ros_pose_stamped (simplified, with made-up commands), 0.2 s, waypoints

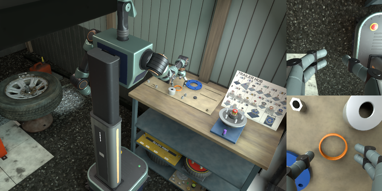R 618 -124 891, 0 0 -100, -53 85 0, 80, tips 0 -49 145, 12 48 147, -12 48 147. L 104 331 593, -2 12 -99, -8 -99 -12, 30, tips 0 24 145, 12 -23 147, -12 -23 147. Base. Camera -883 -828 2028, 64 45 -62, 61 -79 6
right_pose: {position: {x: 0.6177, y: -0.1243, z: 0.8914}, orientation: {x: -0.276, y: 0.961, z: 0.001, w: 0.003}}
right_gripper: {position: 0.0796}
right_thumb: {thumb_x: 0.0000, thumb_y: -0.0489, thumb_z: 0.1453}
right_index: {index_x: 0.0115, index_y: 0.0477, index_z: 0.1466}
right_middle: {middle_x: -0.0115, middle_y: 0.0479, middle_z: 0.1467}
left_pose: {position: {x: 0.1044, y: 0.3314, z: 0.5932}, orientation: {x: -0.997, y: 0.041, z: 0.011, w: 0.060}}
left_gripper: {position: 0.0295}
left_thumb: {thumb_x: 0.0000, thumb_y: 0.0240, thumb_z: 0.1454}
left_index: {index_x: 0.0115, index_y: -0.0227, index_z: 0.1467}
left_middle: {middle_x: -0.0115, middle_y: -0.0227, middle_z: 0.1467}
base: {forward: 0.0000, left: 0.0000, turn_left: 0.000}

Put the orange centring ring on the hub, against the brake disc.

right_pose: {position: {x: 0.6186, y: -0.1278, z: 0.8724}, orientation: {x: -0.276, y: 0.961, z: 0.001, w: -0.002}}
right_gripper: {position: 0.0798}
right_thumb: {thumb_x: 0.0000, thumb_y: -0.0487, thumb_z: 0.1453}
right_index: {index_x: 0.0115, index_y: 0.0476, index_z: 0.1466}
right_middle: {middle_x: -0.0115, middle_y: 0.0475, middle_z: 0.1467}
left_pose: {position: {x: 0.1045, y: 0.3311, z: 0.5933}, orientation: {x: -0.997, y: 0.041, z: 0.011, w: 0.060}}
left_gripper: {position: 0.0297}
left_thumb: {thumb_x: 0.0000, thumb_y: 0.0243, thumb_z: 0.1455}
left_index: {index_x: 0.0115, index_y: -0.0230, index_z: 0.1468}
left_middle: {middle_x: -0.0115, middle_y: -0.0230, middle_z: 0.1468}
